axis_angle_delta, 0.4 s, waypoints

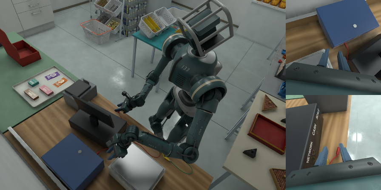R 463 -77 61, 59 -41 -70, -57 -82 0, 37. L 578 297 161, 53 0 -85, 0 -100 0, 27. Base. Camera 614 706 1080, -26 -63 -74, -95 28 10

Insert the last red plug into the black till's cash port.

right position: -0.8 -0.6 -4.1; rotation: -0.92 0.39 0.03 0.4
left position: 0.0 0.0 0.0
base: 0.0 0.0 0.0
